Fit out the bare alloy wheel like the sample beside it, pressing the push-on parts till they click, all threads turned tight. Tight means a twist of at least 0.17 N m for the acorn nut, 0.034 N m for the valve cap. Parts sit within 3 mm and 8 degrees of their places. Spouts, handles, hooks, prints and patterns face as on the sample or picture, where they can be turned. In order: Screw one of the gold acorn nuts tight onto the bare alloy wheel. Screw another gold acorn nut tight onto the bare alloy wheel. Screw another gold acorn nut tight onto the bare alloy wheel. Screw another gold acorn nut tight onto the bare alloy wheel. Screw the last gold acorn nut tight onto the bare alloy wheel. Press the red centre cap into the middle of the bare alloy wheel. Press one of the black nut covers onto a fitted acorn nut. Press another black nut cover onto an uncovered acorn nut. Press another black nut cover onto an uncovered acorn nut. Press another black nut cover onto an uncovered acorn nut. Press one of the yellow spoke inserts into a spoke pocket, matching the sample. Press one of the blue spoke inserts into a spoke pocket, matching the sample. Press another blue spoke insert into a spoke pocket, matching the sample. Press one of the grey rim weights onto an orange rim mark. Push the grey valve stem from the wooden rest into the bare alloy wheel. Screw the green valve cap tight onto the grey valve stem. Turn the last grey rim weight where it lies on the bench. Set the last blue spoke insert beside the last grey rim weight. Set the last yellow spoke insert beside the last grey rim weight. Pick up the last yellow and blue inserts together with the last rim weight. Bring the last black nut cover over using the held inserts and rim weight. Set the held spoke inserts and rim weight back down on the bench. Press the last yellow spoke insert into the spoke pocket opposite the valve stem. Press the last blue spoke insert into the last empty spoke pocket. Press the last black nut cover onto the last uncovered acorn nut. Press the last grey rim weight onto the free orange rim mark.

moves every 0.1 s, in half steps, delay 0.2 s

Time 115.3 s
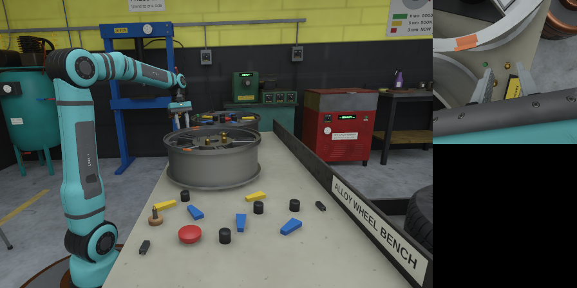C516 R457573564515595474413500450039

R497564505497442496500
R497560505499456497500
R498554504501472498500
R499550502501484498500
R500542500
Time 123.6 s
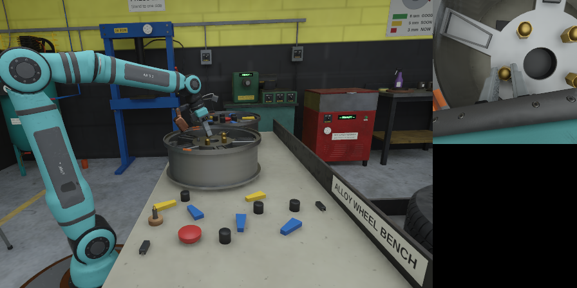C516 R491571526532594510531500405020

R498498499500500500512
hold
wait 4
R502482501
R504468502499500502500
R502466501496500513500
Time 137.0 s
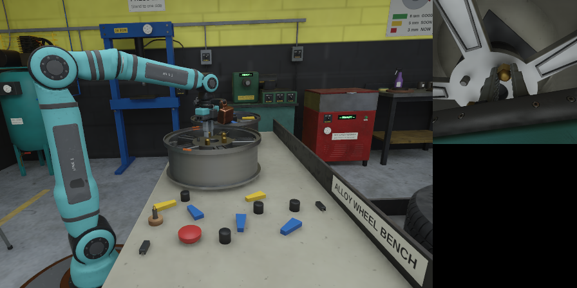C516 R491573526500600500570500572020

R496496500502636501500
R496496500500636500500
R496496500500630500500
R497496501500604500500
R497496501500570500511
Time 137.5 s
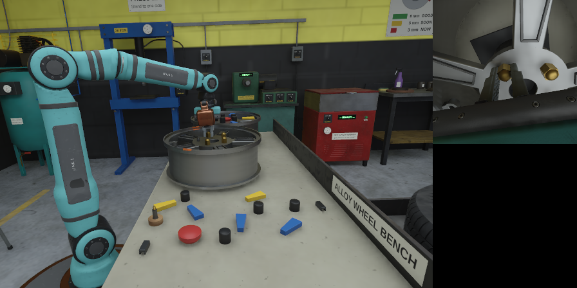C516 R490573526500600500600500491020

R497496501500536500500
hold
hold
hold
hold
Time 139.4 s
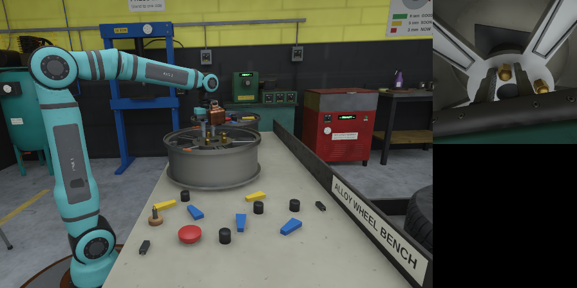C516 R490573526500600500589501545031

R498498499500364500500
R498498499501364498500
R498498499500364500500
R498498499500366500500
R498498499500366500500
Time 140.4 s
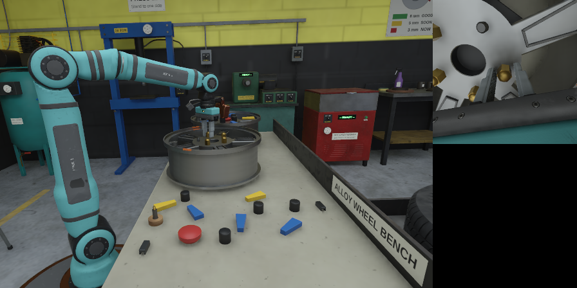C516 R490573526500600500423500564031

R498498499500364500500
R498498499500364500500
R498498499500364500500
R496498498500364500500
R498498499500366500500
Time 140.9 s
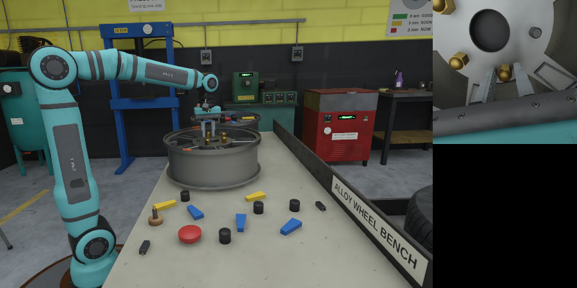C516 R490573526500600500404500471031

R498498499500370500500
R498498499500398500500
R498498499499430502500
R498496499499464502500
hold
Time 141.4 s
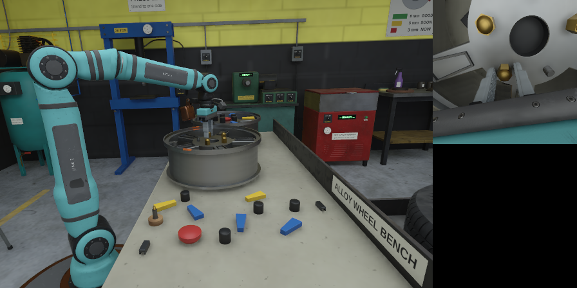C516 R490573526501600500467500406031

hold
R498498499501500498469
hold
hold
hold
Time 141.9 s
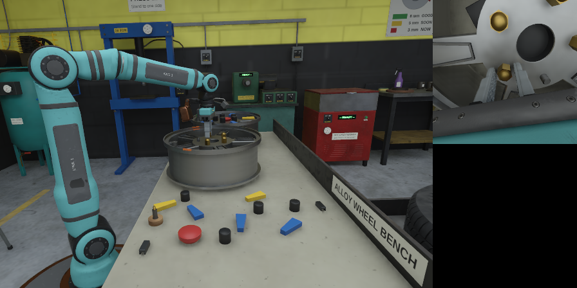C516 R490573526500600500483500402025

R496498498500500500500
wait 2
R496498498500544500500
R496498498500588500500
R496498498500624500500
R496498498500634500500
R496498498500636500500
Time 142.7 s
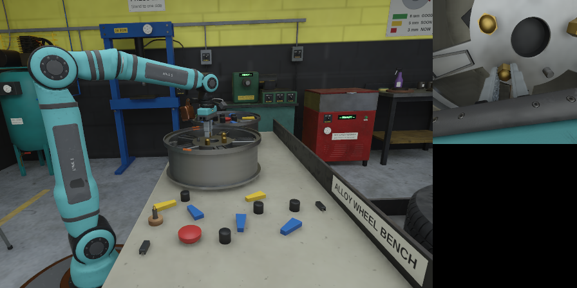C516 R490573526500600500464500407020

R496498498500638500500
R496498498500638500500
R496498498500638500500
R496498498500638500500
R496498498500636500500
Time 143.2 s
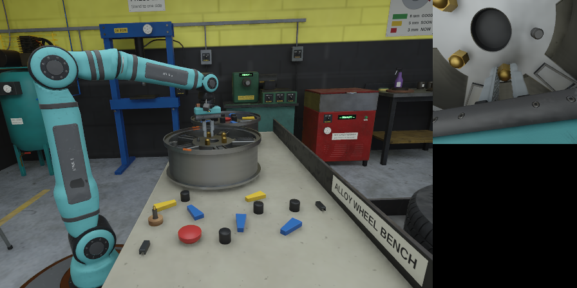C516 R490573526500600500401500487020

R496498498500636500500
R496498498500636500500
R496498498500638500500
R496498498500638500500
R496498498500638500500
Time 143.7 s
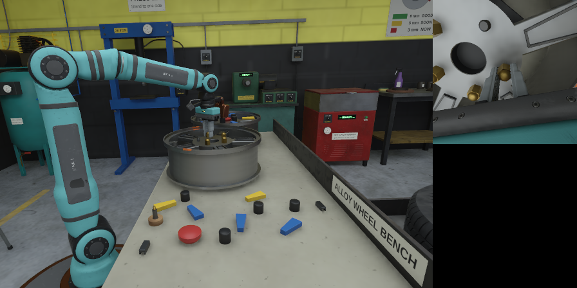C516 R490573526500600500434500575020

R496498498500638500500
R496498498500638500500
R496498498500636500500
R496498498500636500500
R496498498500636500500
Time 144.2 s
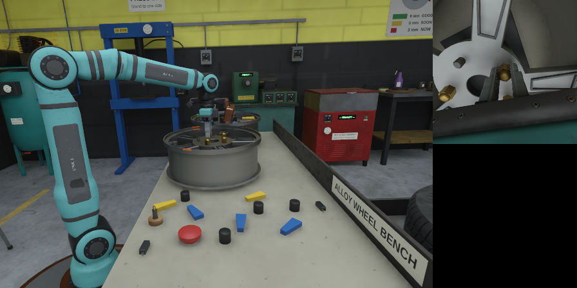C516 R490573526500600500527500596020

R496498498500638500500
R496498498500638500500
R496498498500638500500
R496498498500638500500
R496498498500636500500
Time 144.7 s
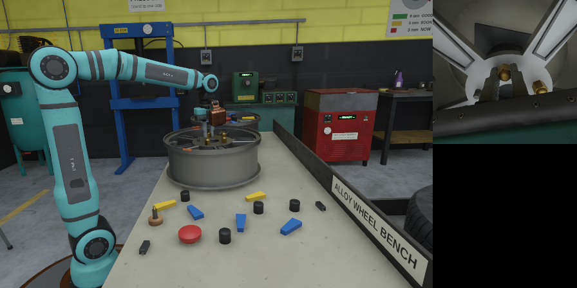C516 R490573526500600500595500531020

R496498498500632500500
R496498498500604500500
R496498498500572500511
R496498498500538500500
hold
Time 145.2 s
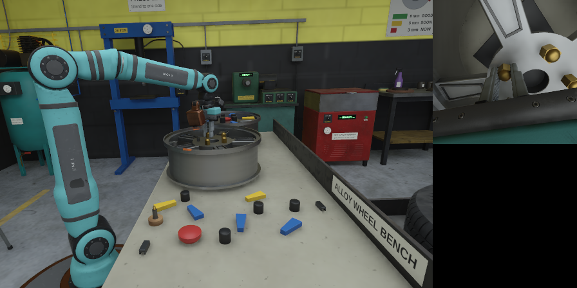C516 R490573526500600500583500444021

hold
hold
hold
R498498499500456500500
R498498499500412500500
R498498499500374500500
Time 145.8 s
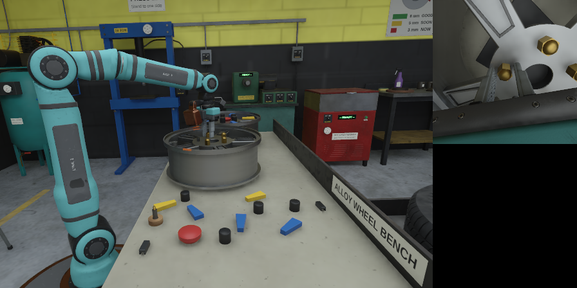C516 R490573526500600500576500435031

R498498499500364500500
R498498499500362500500
R498498499500364500500
R498498499500364500500
R498496499500364500500
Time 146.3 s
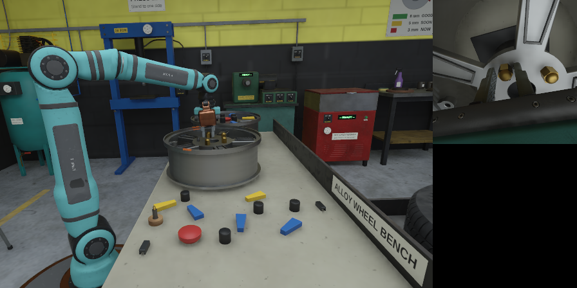C516 R490573526500600500600500498031

R498496499501362498500
R498496499503368499500
R498498499502396501500
R498498499500430500500
R498498499500464500500
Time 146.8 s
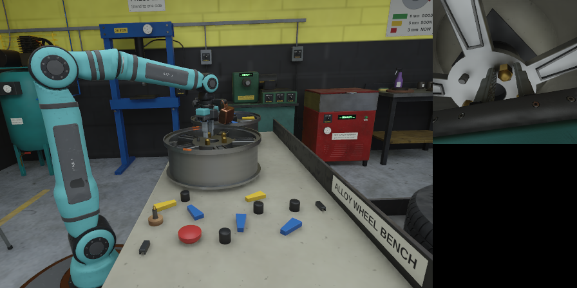C516 R490573526500600500556500583031

hold
hold
R498498499500500500469
hold
hold
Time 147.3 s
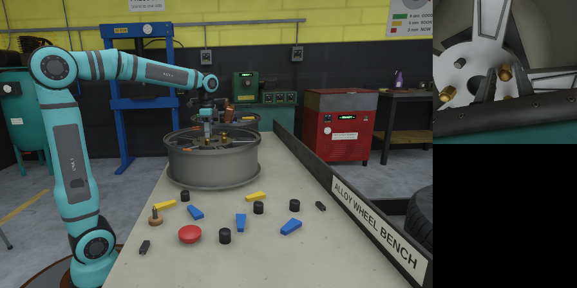C516 R490573526500600500517500598031

hold
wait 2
R498498499500532500500
R498498499500562500500
R498498499500588500500
R496498498500594500500
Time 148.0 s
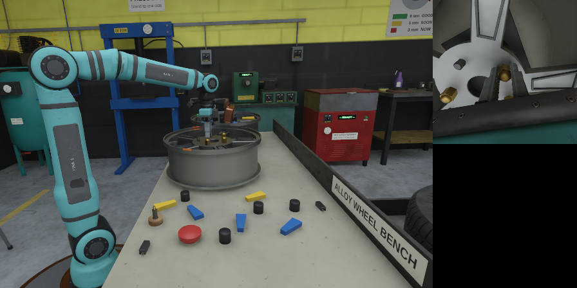C516 R490573526500600500520500598020

R496498498500596500500
R496498498500596500500
R496498498500592500500
R496498498500586500500
R496498498500572500500
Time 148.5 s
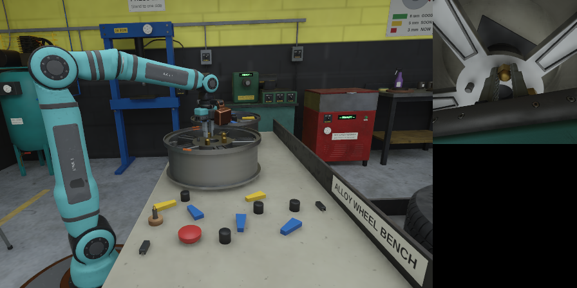C516 R490573526500600500581500559020

R496498498500556500500
R496498498500540500500
R496498498500528500500
hold
hold
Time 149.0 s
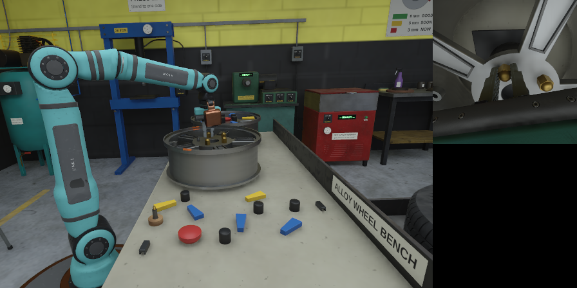C516 R490573526500600501598500518020

hold
hold
R498498499500500500500
hold
hold
hold
R498498499500500500511
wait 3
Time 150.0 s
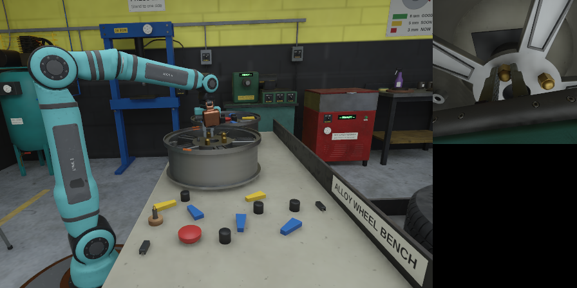C516 R490573526500600501599500515020

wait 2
R496478498500502500500
R496458500
R492444507500498500500
R490446515500490500500
R486456524502474501500
R483464530502458501500
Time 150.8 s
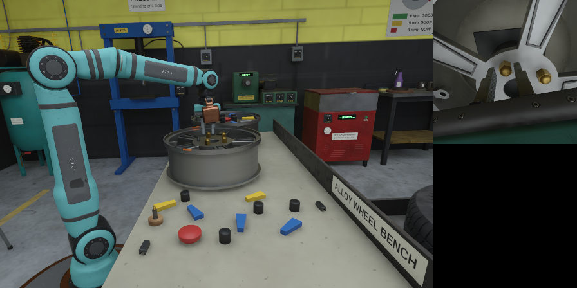C516 R490569526500600501599500514031

R480472535505436503500
R479480539505418503509
R478484540507402504500
R475488541506392505500
R474490543508388506500
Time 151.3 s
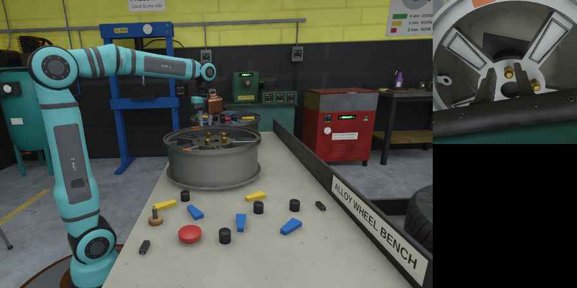C516 R487561533498600502589501546034

R475494541505388507500
R475494541505388509500
R473496540502388510500
R476496539502386510500
R477496538500386509500
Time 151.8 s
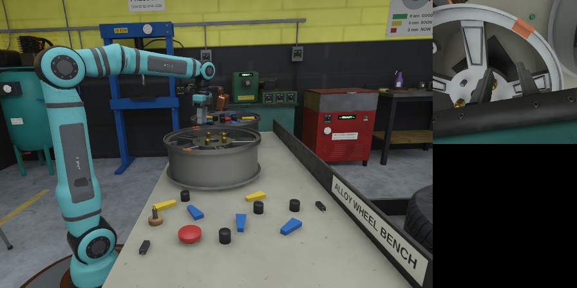C516 R482560541492600502529501596040

R477498538498386508500
R477496538498388508500
R477498538496388509500
R480498537494388508500
R481498538493388505500
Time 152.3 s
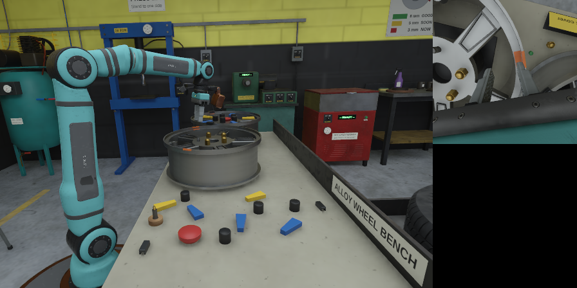C516 R478559550488599492449501586040

R481496538493388505500
R481498538492388503500
R483496539492388503500
R485498539491386500500
R486500542492386498500
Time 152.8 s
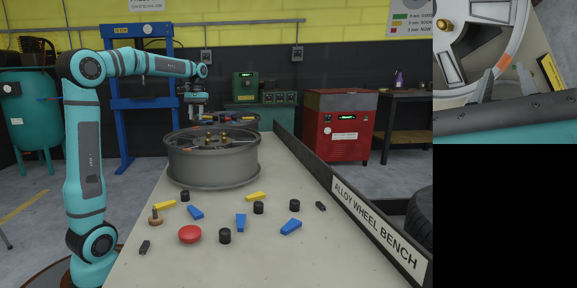C516 R474559558495598479402500522040

R486502542493386496500
R485504544493388496500
R485506544494392495500
R485510544494396495500
R486514542496406494500
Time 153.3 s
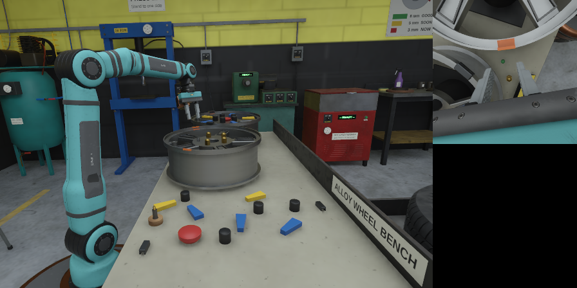C516 R471560567516596477418500443040

R486516542498416495500
R487522540498430495500
R487528536500442496500
R488534530499456497500
R488540525501468498500
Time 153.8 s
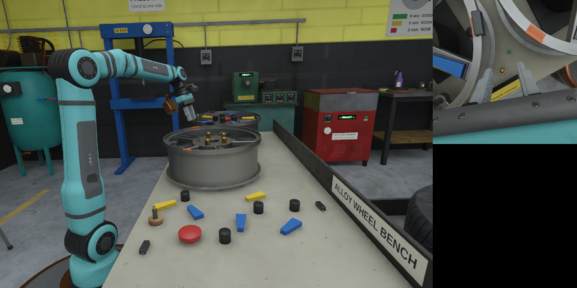C516 R468563576531594490471500404040

R488556523501480498500
R489578522
R489600517
R491612513
R494606508
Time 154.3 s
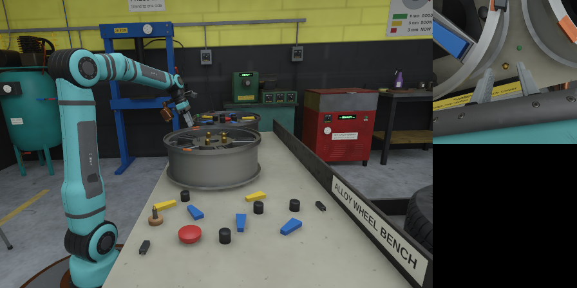C516 R466573582535594498494500400040

R496592504
R497568501
R498546499
R499524497
hold
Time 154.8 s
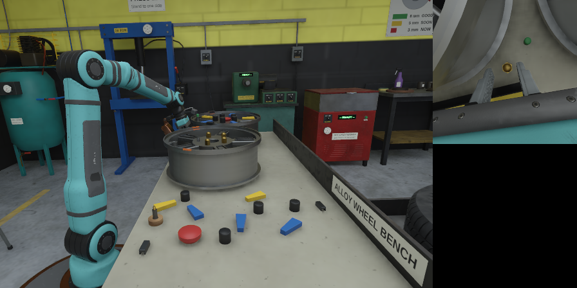C516 R465593585535594498494500400040

hold
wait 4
R502498501
hold
hold
R499496497
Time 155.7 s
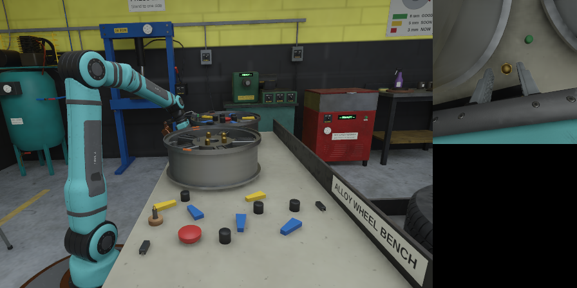C516 R465598585535594498494500400040

R499496497
hold
R499500497
R499514497
R499528497
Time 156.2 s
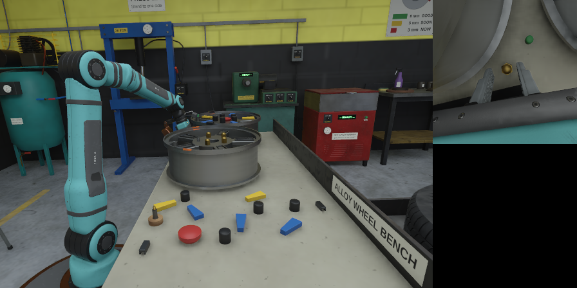C516 R465598585535594498494500400040

R499540497
R499542497
R499534497
R499522497
R499510497
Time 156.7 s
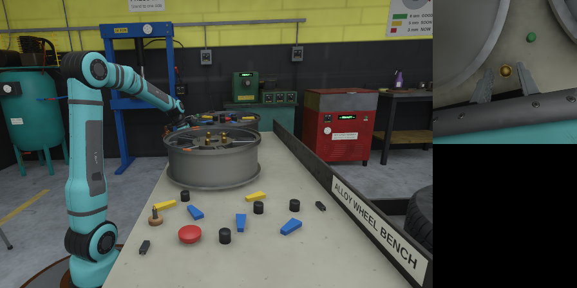C516 R465604584535594498494500400040

hold
hold
R500498500500500500460
hold
hold
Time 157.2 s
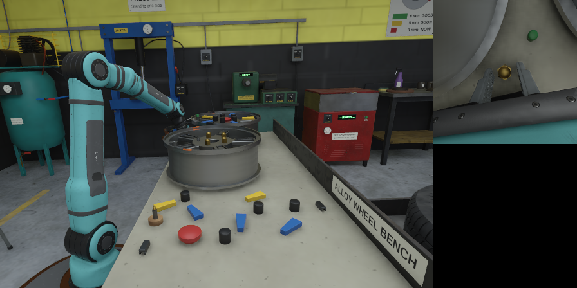C516 R465607584535594498494500400040

hold
R499498497
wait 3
R500478496499498502500
R501456489499496502500
R502424474501492503500
R502402461502488501500
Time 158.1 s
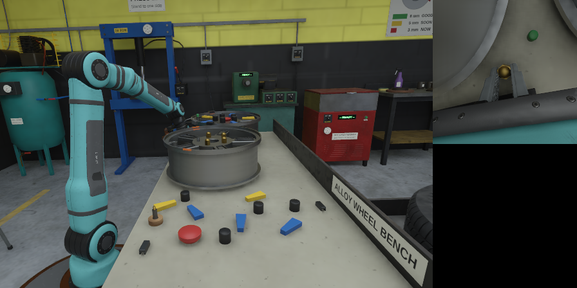C516 R465607584534594498495500400020

R502386450502484501500
R505378445499480502500
R506374443499480502500
R508376439499480502500
R510380431499482502500
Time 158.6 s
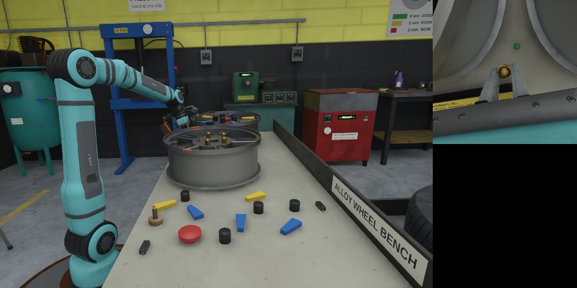C516 R465590578533594501502500400020

R512388421498484504500
R518410404498486504500
R526432390498488504500
R530460376499490502500
R533482369499492502500
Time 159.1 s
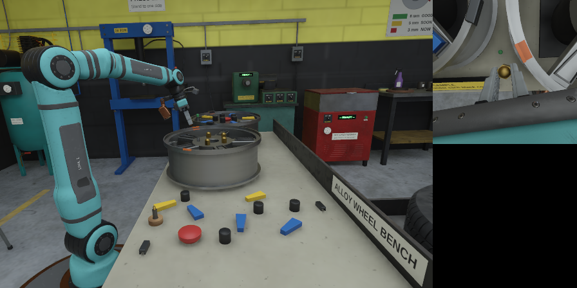C516 R468564562530595505517500401020

R533500367500492500500
R533510367499492497500
R532514368500492496500
R530516372501492494500
R527516386501492494500
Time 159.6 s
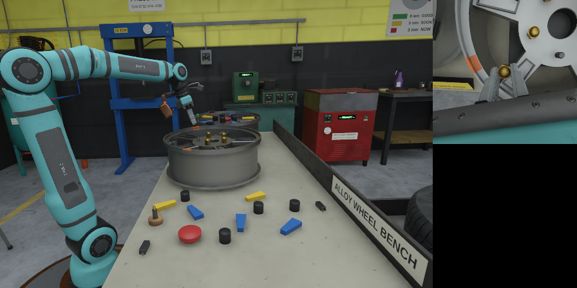C516 R474560536529596508524500403020

R522516406501492494500
R517520435501494494500
R511524461
R504520482
hold
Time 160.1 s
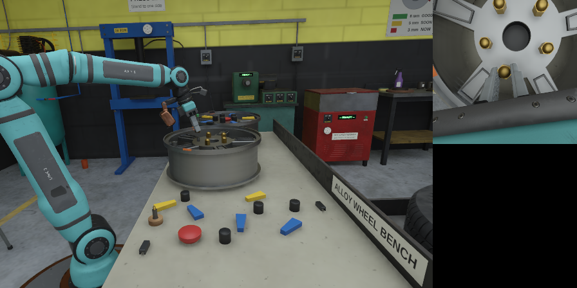C516 R480563514532594511531501405020

hold
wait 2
R498500499
R496504498
R497508496
R499510497
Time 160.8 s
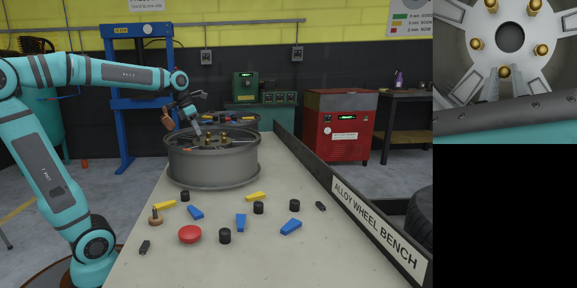C516 R481566512533594511531500405020

R499510497
R498512499
R498512499
R500514500
R498510499
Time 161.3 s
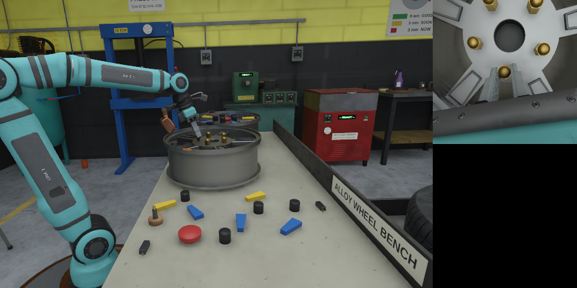C516 R480568511533594511531500405020

R499510497
hold
hold
R501502498
hold
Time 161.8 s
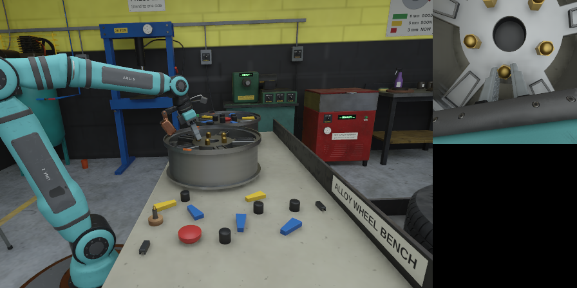C516 R480571511533594511531500405020

hold
R499500497
R498498499500500500512
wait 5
R504482500
R509468500498500504500
R506466501495498515500
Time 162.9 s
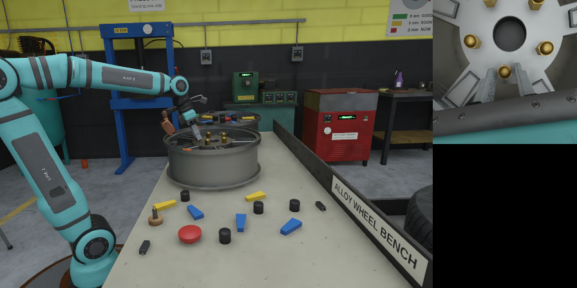C516 R480571512533594511531500405032

R498478499490500529500
R493490496486500542500
R491492496485500548500
R493490496487500540500
R495490497490500529500
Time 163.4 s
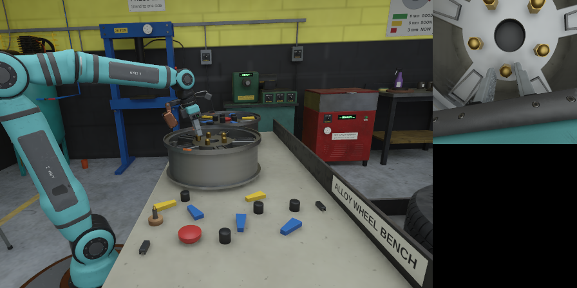C516 R481566512523597508531500405032

R495492497495500515500
hold
hold
hold
hold
